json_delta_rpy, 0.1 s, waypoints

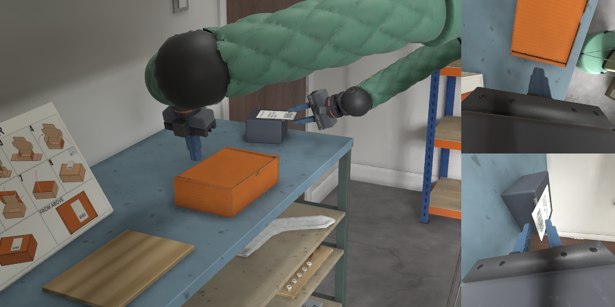R 855 -231 77, 92 20 -33, 30 16 94, 29. L 706 349 155, 8 -25 -96, -98 -21 -3, 0. Base. Camera -385 1430 724, 63 -69 -35, -75 -67 -2

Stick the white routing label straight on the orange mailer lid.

{"right": {"position": {"x": 1.6, "y": 0.7, "z": -0.2}, "rotation": {"roll": 0.1, "pitch": 0.0, "yaw": 0.0}}, "left": {"position": {"x": -0.9, "y": 0.2, "z": 0.1}, "rotation": {"roll": 0.4, "pitch": -0.1, "yaw": 0.0}}, "base": {"forward": 0.1, "left": 0.1, "turn_left": 0.0}}
